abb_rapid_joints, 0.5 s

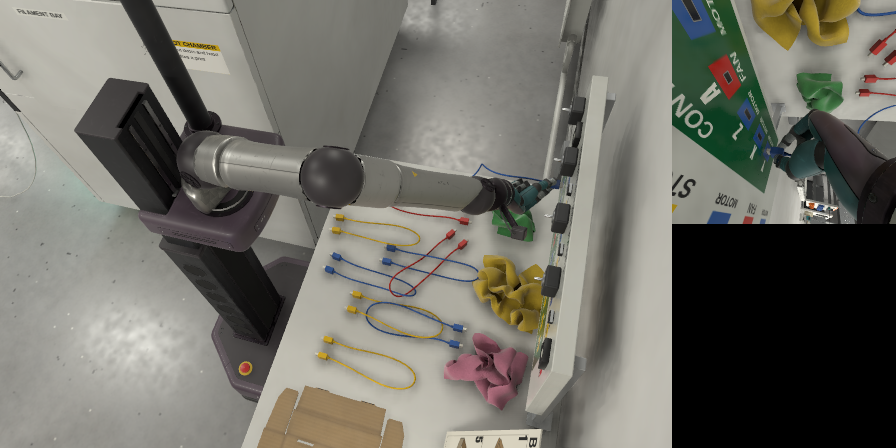R joints 14 67 37 80 -131 -9 -97, 725 228 204, 70 71 -5, -10 3 -99, 0, tips 15 35 124, 16 56 126, 7 45 63, -10 43 56, -22 42 51. Torso joints 806. Base. Camera 635 -531 1276, -27 45 -85, 94 30 -14
MoveAbsJ [13.7,66.7,37.0,80.4,-131.2,-8.9,-96.8], vmax, fine, tool0;
g_MoveTo 0.3;
Set_thumb [14.8,35.2,124.0];
Set_index [16.2,56.0,125.7];
Set_middle [6.5,44.9,63.0];
Set_ring [-9.9,42.9,56.0];
Set_little [-22.2,41.9,50.6];
Set_torso [806.2];
Set_base [0.0,0.0,0.0];

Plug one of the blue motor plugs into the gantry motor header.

MoveAbsJ [10.6,65.3,32.2,77.8,-130.8,-12.9,-92.7], vmax, fine, tool0;
g_MoveTo 0.5;
Set_thumb [20.6,56.2,116.0];
Set_index [20.0,34.8,116.5];
Set_middle [6.5,45.0,63.0];
Set_ring [-10.0,43.1,56.1];
Set_little [-21.9,41.9,50.5];
Set_base [-0.1,-0.2,0.0];
